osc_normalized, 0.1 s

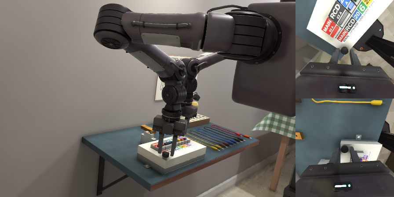R 437 -85 85, 0 0 -100, -99 -13 0, 33. L 318 135 84, 0 0 -100, -85 -53 0, 33. Base. Camera -228 791 458, 70 -68 -22, -67 -73 12

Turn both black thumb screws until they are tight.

[0.004, -0.001, -0.001, 0.000, 0.001, 0.351, 0.39, 0.003, -0.001, -0.001, 0.000, -0.001, 0.350, 0.39, 0.000, 0.000, 0.000]
